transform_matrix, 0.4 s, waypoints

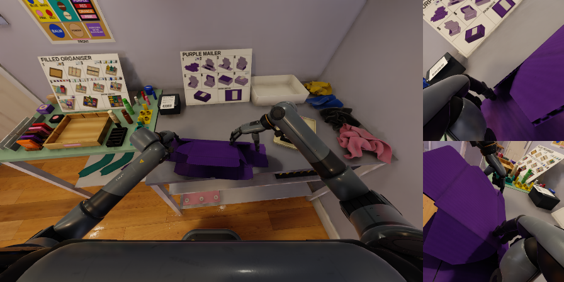R 500 -152 64, -21 7 -98, 36 93 -1, 96, tips 16 -13 122, 29 107 122, 6 107 125, -18 107 121. L 521 193 17, 2 0 -100, -98 20 -2, 61, tips 16 7 123, 28 -96 126, 6 -44 73, -13 -40 65. Base. Head 0 53. Camera 120 -2 592, 61 0 -79, 0 -100 0
right matrix: -0.908 0.363 -0.208 0.500 0.357 0.932 0.067 -0.152 0.218 -0.014 -0.976 0.064; gripper: 0.096; thumb: 0.016 -0.013 0.122; index: 0.029 0.107 0.122; middle: 0.006 0.107 0.125; ring: -0.018 0.107 0.121
left matrix: -0.196 -0.981 0.018 0.521 -0.981 0.196 -0.003 0.193 0.000 -0.018 -1.000 0.017; gripper: 0.061; thumb: 0.016 0.007 0.123; index: 0.028 -0.096 0.126; middle: 0.006 -0.044 0.073; ring: -0.013 -0.040 0.065
base: 0.000 0.000 0.000
head: 0.000 0.919

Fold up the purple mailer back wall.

right matrix: -0.911 0.351 -0.218 0.491 0.349 0.936 0.050 -0.155 0.221 -0.031 -0.975 0.037; gripper: 0.091; thumb: 0.017 -0.013 0.122; index: 0.028 0.094 0.126
left matrix: -0.193 -0.981 0.006 0.519 -0.981 0.193 0.006 0.196 -0.007 -0.004 -1.000 0.001; gripper: 0.045; thumb: 0.017 -0.003 0.125; index: 0.028 -0.090 0.126; middle: 0.006 -0.044 0.068; ring: -0.013 -0.041 0.060
